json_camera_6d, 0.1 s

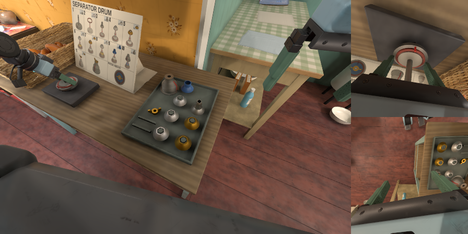R 230 -52 235, 0 59 81, -98 -18 13, 110. L -486 -164 585, 16 21 96, -92 -32 23, 79. Base. Camera 440, 0 -59 -81
{"right": {"position": [0.230, -0.052, 0.235], "rotation": [-0.219, 0.791, -0.572, -0.976, -0.177, 0.128], "gripper": 0.110}, "left": {"position": [-0.486, -0.164, 0.585], "rotation": [-0.361, 0.921, -0.142, -0.918, -0.325, 0.228], "gripper": 0.079}, "base": [0.000, 0.000, 0.000]}

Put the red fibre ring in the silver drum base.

{"right": {"position": [0.230, -0.052, 0.235], "rotation": [-0.218, 0.791, -0.572, -0.976, -0.177, 0.128], "gripper": 0.110}, "left": {"position": [-0.486, -0.164, 0.585], "rotation": [-0.362, 0.921, -0.142, -0.918, -0.325, 0.227], "gripper": 0.085}, "base": [0.000, 0.000, 0.000]}
